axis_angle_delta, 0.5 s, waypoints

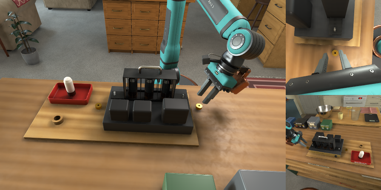R 560 159 68, 16 -36 -92, -90 -43 1, 34. Base. Camera 1117 36 547, -72 -14 -68, -21 98 2

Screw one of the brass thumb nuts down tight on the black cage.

position: -0.1 -0.2 -4.9; rotation: 0.58 -0.40 0.71 0.7
base: 0.0 0.0 0.0
